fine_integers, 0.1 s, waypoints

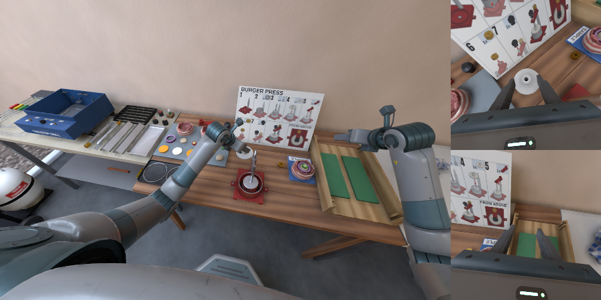R 692 -396 192, 71 0 -71, -1 -100 0, 60. L 672 32 68, 52 -36 -78, -57 -82 0, 60. Base. Camera 132 14 665, 64 13 -76, 20 -98 0
69159,-39598,19167,29028,-107,11993,6030,67158,3208,6785,26635,-8334,9389,5999,0,0,0

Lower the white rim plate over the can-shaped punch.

69074,-39595,19108,29014,-73,11906,6030,68335,2424,4285,26636,-8338,9380,6000,40,45,-2
